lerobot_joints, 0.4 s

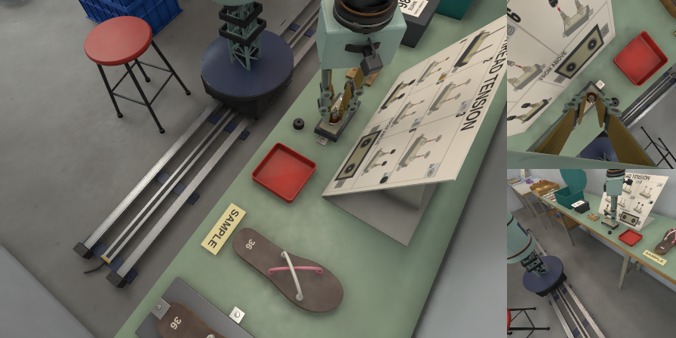R joints 39 51 97 0 33 -164, 670 -514 834, -1 0 -100, -81 -58 0, 25. Torso joints 146. Camera 792 -947 1381, -31 34 -89, 82 56 -7
{"j1.pos": 38.8, "j2.pos": 51.2, "j3.pos": 96.6, "j4.pos": -0.2, "j5.pos": 32.7, "j6.pos": -164.0, "grip.pos": 14, "t1.pos": 146.3}

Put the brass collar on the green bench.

{"j1.pos": 38.8, "j2.pos": 51.7, "j3.pos": 96.8, "j4.pos": 0.0, "j5.pos": 31.6, "j6.pos": -164.2, "grip.pos": 14, "t1.pos": 146.4}
